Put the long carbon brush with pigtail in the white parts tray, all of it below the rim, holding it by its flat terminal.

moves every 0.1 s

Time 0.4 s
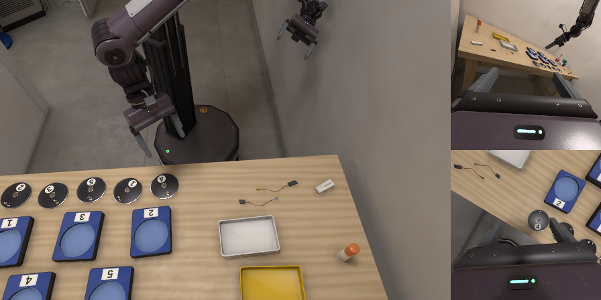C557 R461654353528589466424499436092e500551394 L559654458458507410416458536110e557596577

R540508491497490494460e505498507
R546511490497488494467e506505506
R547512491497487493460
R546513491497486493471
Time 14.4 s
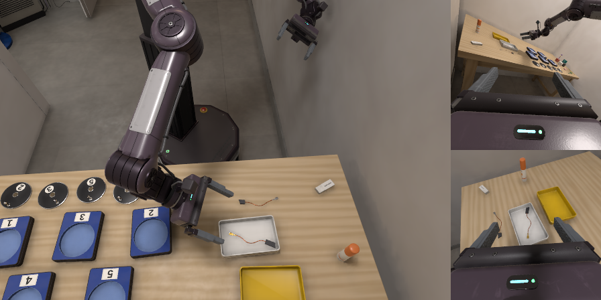C557 R503664307579559485481500402110e475587375 L559654458458507410416458536110e557596577

hold
hold
hold
hold
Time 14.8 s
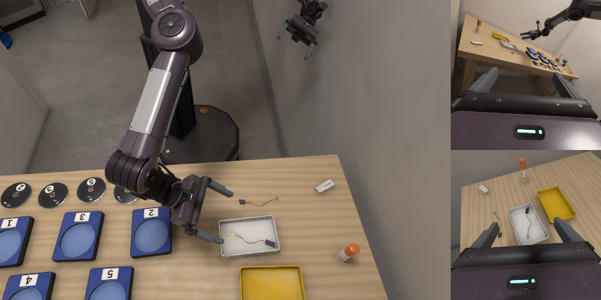C557 R503664307579559485481500402110e475587375 L559654458458507410416458536110e557596577

done
